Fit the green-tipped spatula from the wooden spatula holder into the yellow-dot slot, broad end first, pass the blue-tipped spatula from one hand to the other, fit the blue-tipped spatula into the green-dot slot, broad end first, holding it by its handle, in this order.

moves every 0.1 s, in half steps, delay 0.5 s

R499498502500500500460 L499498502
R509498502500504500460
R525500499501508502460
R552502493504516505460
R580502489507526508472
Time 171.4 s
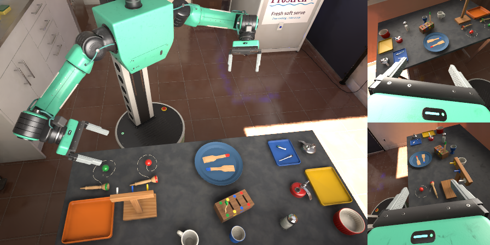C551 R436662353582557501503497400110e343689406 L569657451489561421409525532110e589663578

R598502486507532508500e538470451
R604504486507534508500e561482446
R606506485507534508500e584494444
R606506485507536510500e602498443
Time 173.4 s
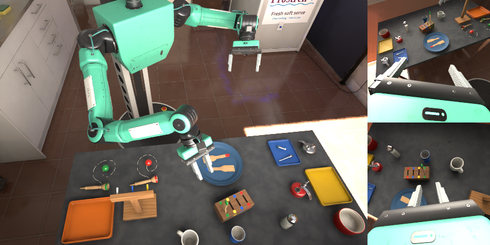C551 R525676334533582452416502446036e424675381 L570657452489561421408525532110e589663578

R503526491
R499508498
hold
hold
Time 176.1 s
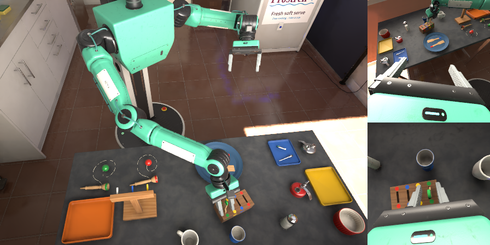C551 R544712314523584451409500458036e451666390 L569657452489561421409525532110e589663578

R496496501502500499500
hold
hold
hold
hold
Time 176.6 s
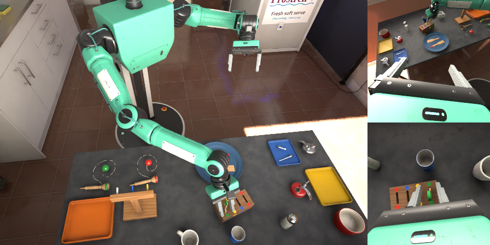C551 R544712314523584450409500458036e451666390 L569657452489561421409525532110e589663578

hold
hold
R496486501
R496470501
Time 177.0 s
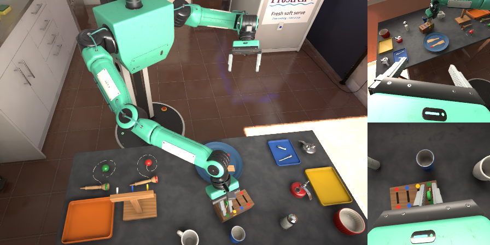C551 R544712314523584451409500458003e452666390 L569657452489561421409525532110e589663578

R496454501
R499446502
R504450505
R515458510
R528476517
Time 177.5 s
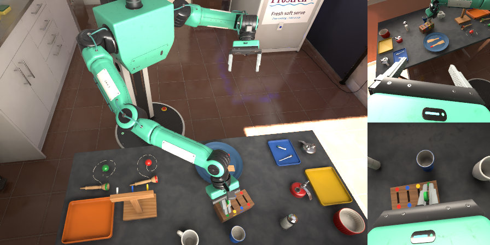C551 R544710314523584451409500458004e451665390 L569657452489561421409525532110e589663578

R533492519
R525504515
R509508508
R498506501499498498500
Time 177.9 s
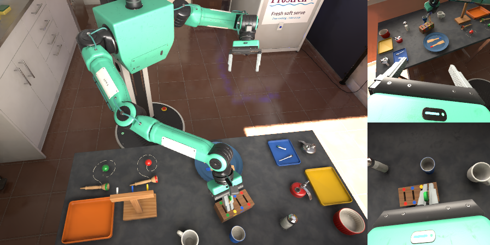C551 R545701314523584451409500458004e451661388 L569657452489561421409525532110e589663578

hold
hold
R497496503 L498498501
R497498503
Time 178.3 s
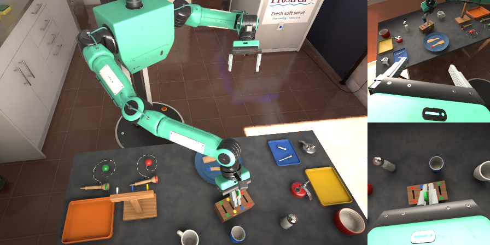C551 R551700317522584451409500458004e458658392 L570657452489561421408525532110e589663578

R497502503500502500500
R497506503501502502500
R497510503
R496514501
